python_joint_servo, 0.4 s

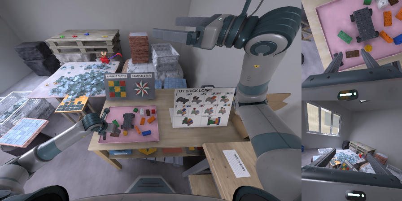R joints 65 30 -19 138 -120 77 28, 552 -60 629, 64 76 -7, 77 -64 9, 128. L joints 18 48 -41 134 -143 96 50, 453 262 50, 29 -4 -96, -13 -99 0, 75. Torso joints 807. Head 0 47. Camera 134 1 711, 68 0 -73, 0 -100 0
right.servo_j([1.133, 0.516, -0.334, 2.409, -2.092, 1.339, 0.483])
right.gripper.move(0.128)
left.servo_j([0.323, 0.836, -0.710, 2.343, -2.496, 1.677, 0.870])
left.gripper.move(0.075)
torso.move(0.807)
head.move(0.001, 0.822)

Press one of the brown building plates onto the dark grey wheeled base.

left.servo_j([0.280, 0.831, -0.731, 2.293, -2.552, 1.606, 0.849])
